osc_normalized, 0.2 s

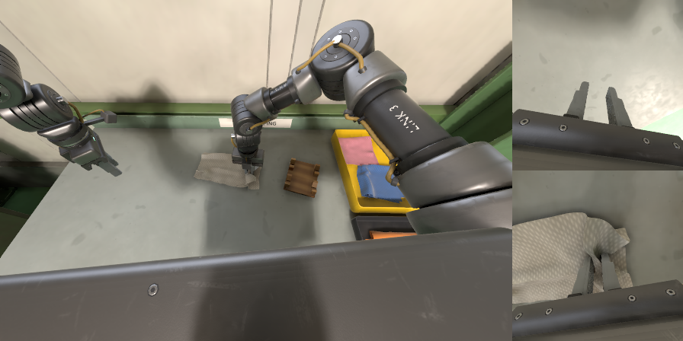R 486 -11 16, 0 0 -100, -23 -97 0, 14. L 428 386 182, 0 0 -100, -84 -54 0, 29. Base. Head -5 58. Camera 119 -6 603, 53 -5 -85, -9 -100 0

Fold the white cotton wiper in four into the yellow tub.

[0.007, 0.014, 0.000, 0.000, 0.000, 0.000, 0.53, 0.000, 0.000, 0.000, 0.000, 0.000, 0.000, 0.47, 0.000, 0.000, 0.000, 0.000, 0.000]
